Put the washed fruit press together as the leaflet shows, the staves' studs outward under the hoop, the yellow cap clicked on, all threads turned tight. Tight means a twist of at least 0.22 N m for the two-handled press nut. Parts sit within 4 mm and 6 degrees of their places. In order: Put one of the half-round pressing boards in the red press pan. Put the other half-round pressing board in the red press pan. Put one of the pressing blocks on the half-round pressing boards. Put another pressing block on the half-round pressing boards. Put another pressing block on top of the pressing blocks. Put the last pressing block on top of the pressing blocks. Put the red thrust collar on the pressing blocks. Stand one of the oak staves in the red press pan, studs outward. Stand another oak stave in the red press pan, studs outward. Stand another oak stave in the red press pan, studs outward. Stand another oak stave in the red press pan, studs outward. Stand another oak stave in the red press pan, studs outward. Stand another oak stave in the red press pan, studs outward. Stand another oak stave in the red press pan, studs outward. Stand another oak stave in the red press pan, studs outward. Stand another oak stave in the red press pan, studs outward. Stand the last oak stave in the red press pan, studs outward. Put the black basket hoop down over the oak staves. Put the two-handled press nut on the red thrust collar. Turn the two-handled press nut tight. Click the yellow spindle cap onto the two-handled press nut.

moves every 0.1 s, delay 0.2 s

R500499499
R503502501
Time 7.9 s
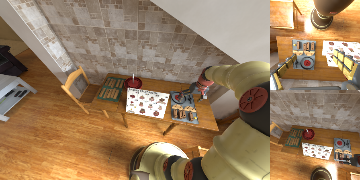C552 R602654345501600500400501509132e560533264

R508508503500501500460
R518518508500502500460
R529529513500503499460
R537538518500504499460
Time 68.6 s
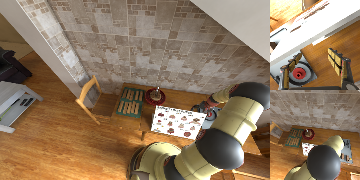C552 R654719343497600497426500567102e603571297

R549511459500531498500
R549510459500532498500
R548510459500532498500
R546510460500530497500
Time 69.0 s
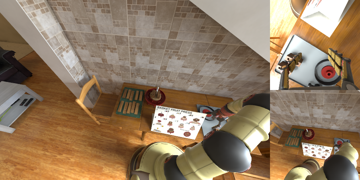C552 R676724326497600498466501594102e617577289

R542510462500527497500
R530507472500520498500
R518503482500513498500
R508500492500506498500
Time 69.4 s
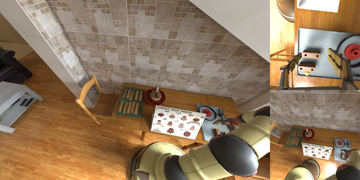C552 R695729309499600500509500600102e628584279

hold
hold
hold
hold
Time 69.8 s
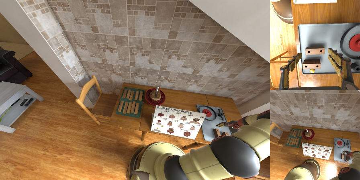C552 R699730306500600500518500598102e630586277

R499498500
R498498500
R498498500
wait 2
R499500499
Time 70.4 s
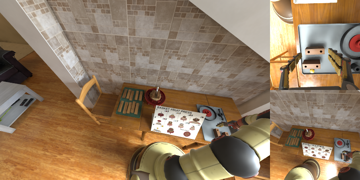C552 R698730306500600500517500599102e630586277

R499503499
R499508499
R499512499
R499515498
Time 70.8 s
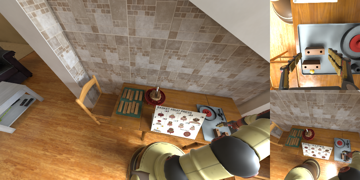C552 R699732307500600500517500599102e631587277

R499513499500499500500
R499509499
R499505499
R499501499
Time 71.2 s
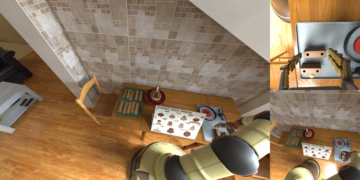C552 R698738306500600500516500599102e632591278

hold
R499498499500500500478
hold
hold
hold
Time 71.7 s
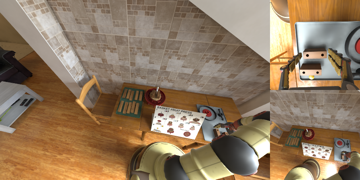C552 R699739306500600500516500599102e633593278

hold
hold
hold
hold
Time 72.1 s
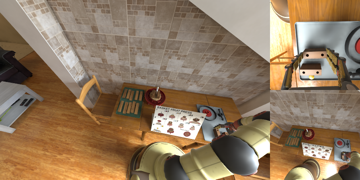C552 R699739306500600500516500599088e633593278

hold
R499498500500500500490
hold
hold
hold
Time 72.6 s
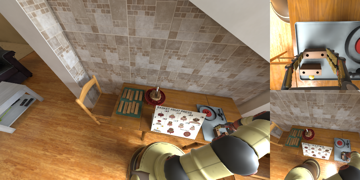C552 R699739306500600500516500599087e633593278

hold
hold
R499492499
R498484499
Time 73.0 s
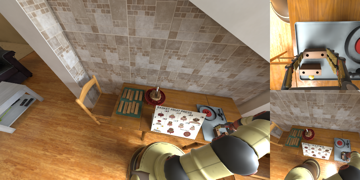C552 R699739306500600500516500599087e633593278

R497474501501499499500
R495469504500497499500
R489472511500492498500
R482479520500487497500
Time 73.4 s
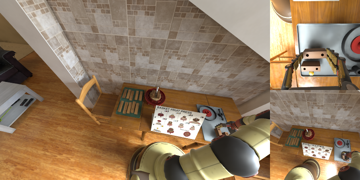C552 R698732307501600500515499599087e631588277

R472482531500481496500
R463480540500477495500
R456480544499476495500
R452481544499477497500
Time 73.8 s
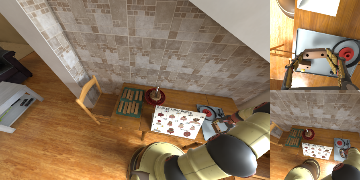C552 R689723318506600501492500600087e622579281

R450481542499478499500
R450481541499479499500
R448482539499480500500
R446483538499481501500
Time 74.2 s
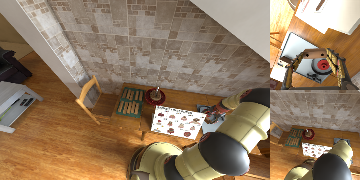C552 R668716337511599502458503591087e608570289

R444483536498482501500
R443483535498482501500
R442484533498483502500
R441484531498484502500
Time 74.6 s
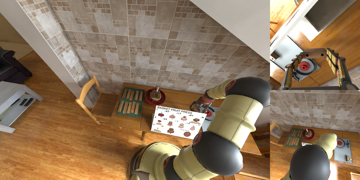C552 R645709354512599502434506575087e594563296

R440485530498485503500
R439485529498485503500
R439486528498486503500
R438487527498487503500
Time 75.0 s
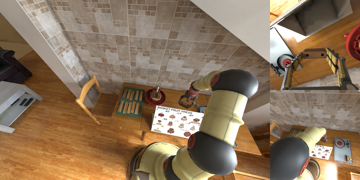C552 R620703367509600501418507557087e580559300

R438489527498487503500
R438491527498488503500
R438493529499489503500
R439495531500490504500
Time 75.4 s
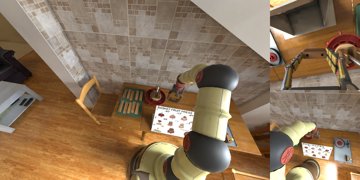C552 R593698379507600499408507538087e568558305

R442498531501491504500
R448500530501492504500
R462500524501495504500
R477500516501497503500
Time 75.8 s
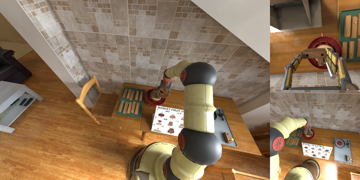C552 R567697392504600499403504524087e557560311

R491500507
hold
hold
R501498499
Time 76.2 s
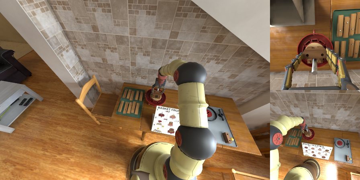C552 R558698398501600499402501519087e553563315

hold
hold
hold
R502498499
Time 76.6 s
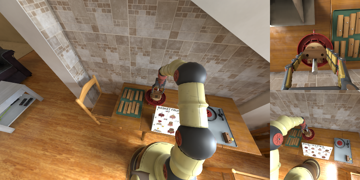C552 R558698398501600499402501520087e553563315

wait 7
R501498498
hold
hold
hold
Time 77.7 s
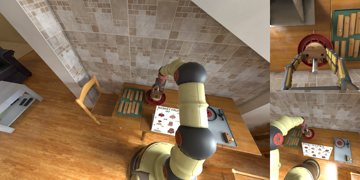C552 R558698398501600499402501520087e553563315

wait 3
R502499500
R502500502
R502501503500499500500
R502500503
R502500502
R502500500
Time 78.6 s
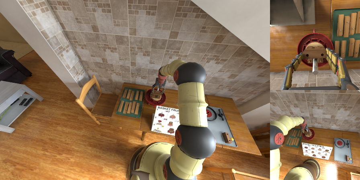C552 R559698399501600499402501519087e553564316

R501503498
R501505498
R501506499
R501506499
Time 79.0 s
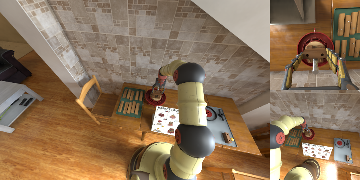C552 R559700400501600499402501519087e553565317

R501506499
R501505499
R501503499
R501501499
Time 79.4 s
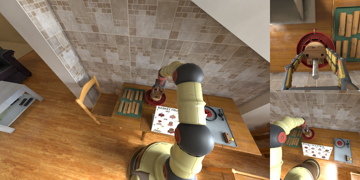C552 R559703400501600499402501519087e553567319

hold
R500499498
hold
hold
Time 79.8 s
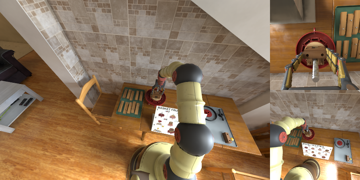C552 R559705400501600499402501519087e553568319

R501499499499500500515
hold
hold
hold
